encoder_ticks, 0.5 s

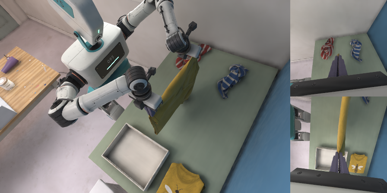R joints 123 23 -99 73 -63 103 -39, 499 -132 323, 1 0 -100, 100 -1 1, 3. L joints 132 15 -122 75 107 -112 -48, 502 247 325, 1 59 -80, 100 -1 1, 3. Torso joints 301. Base. Camera 770 -321 1004, -43 30 -85, 80 57 -20
3450,2309,923,2873,1334,3219,1600,3,3550,2215,662,2902,3269,779,1507,3,301,0,0,2048

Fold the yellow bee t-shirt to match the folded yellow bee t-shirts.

3453,2383,931,3055,1348,3176,1702,2,3573,2275,674,3074,3301,797,1622,0,301,0,0,2048
